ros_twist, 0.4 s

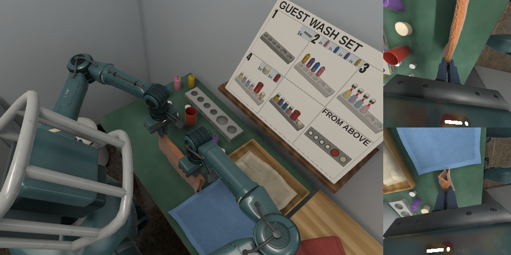R 382 -12 150, 3 1 -100, -100 0 -3, 4. L 383 188 148, 4 0 -100, -100 1 -4, 5. Base. Camera 112 -287 939, 38 44 -81, 79 -61 4

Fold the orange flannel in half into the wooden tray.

right_twist: {linear: {x: 0.033, y: -0.098, z: 0.042}, angular: {x: 0.00, y: -0.16, z: 0.00}}
right_gripper: {position: 0.000}
left_twist: {linear: {x: 0.032, y: -0.098, z: 0.043}, angular: {x: -0.01, y: -0.15, z: 0.00}}
left_gripper: {position: 0.000}
cmd_vel: {linear: {x: 0.000, y: 0.000}, angular: {z: 0.000}}
